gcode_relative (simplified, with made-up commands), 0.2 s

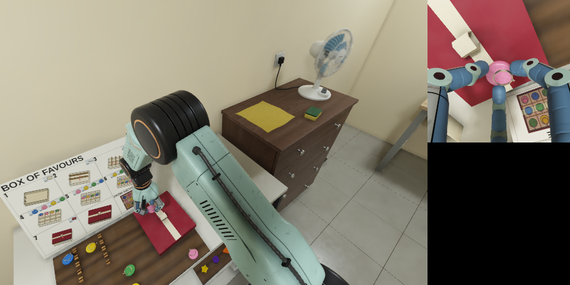R 526 99 71, 0 1 -100, 83 55 0, 29, tips 0 -22 147, 20 12 146, -19 12 147. Base. Camera 36 159 779, 61 -46 -65, -60 -80 0

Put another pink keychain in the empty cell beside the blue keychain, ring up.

G91 G1 X21.3 Y-59.3 Z-1.0 A0.1 B0.5 C-9.1 S15.0
